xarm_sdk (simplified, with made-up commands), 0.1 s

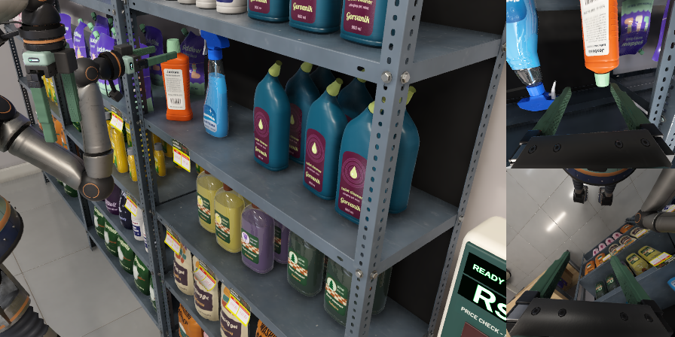R 383 -1 547, 0 0 -100, 0 100 0, 80. L 417 466 560, 54 84 0, -84 54 1, 77. Camera 819 -697 863, -12 87 -48, 99 13 -1
right.set_servo_cartesian([383.3, -0.6, 547.3, 180.0, 0.0, 180.0])
right.set_gripper_position(850)
left.set_servo_cartesian([416.9, 465.7, 560.0, 66.5, 89.3, 123.8])
left.set_gripper_position(820)

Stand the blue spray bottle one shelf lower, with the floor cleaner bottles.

right.set_servo_cartesian([383.5, -0.6, 547.1, 179.9, 0.0, 180.0])
left.set_servo_cartesian([447.7, 423.3, 545.7, 86.2, 89.2, 138.5])
left.set_gripper_position(850)
